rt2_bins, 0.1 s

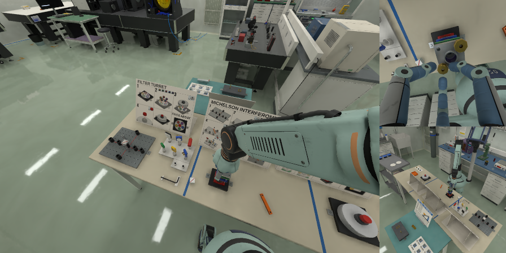R 265 173 168, 1 0 -100, -69 -72 0, 28, tips 0 -22 146, 19 11 146, -19 11 147. Base. Camera 41 235 699, 59 20 -78, 33 -95 0

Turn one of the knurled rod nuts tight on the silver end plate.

0 127 128 126 128 128 167 203 128 128 128 128 128 128 128 128 128 128 128 128
